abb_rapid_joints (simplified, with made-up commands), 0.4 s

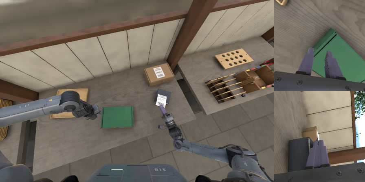R joints 7 50 -89 96 68 12 133, 365 -196 109, 92 40 1, -1 -1 100, 0. L joints 84 64 -115 130 -68 -21 6, 300 289 153, 0 0 -100, 56 -83 0, 30. Torso joints 773. Base. Head 0 69. Camera 216 0 840, 36 0 -93, 0 -100 0
T_ROB_R: MoveAbsJ [7.1,49.5,-89.3,96.0,67.6,11.7,133.3], v10, fine, tool0;
T_ROB_R: g_MoveTo 0.4;
T_ROB_L: MoveAbsJ [84.4,64.5,-114.8,130.4,-67.7,-20.8,6.4], v10, fine, tool0;
T_ROB_L: g_MoveTo 29.6;
Set_torso [772.6];
Set_base [0.0,0.0,0.0];
Set_head [0.0,68.8];

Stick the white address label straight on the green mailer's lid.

T_ROB_R: MoveAbsJ [7.7,43.8,-94.3,103.0,64.0,9.8,121.1], v300, fine, tool0;
T_ROB_L: MoveAbsJ [84.4,64.4,-114.8,130.4,-67.7,-20.8,6.4], v10, fine, tool0;
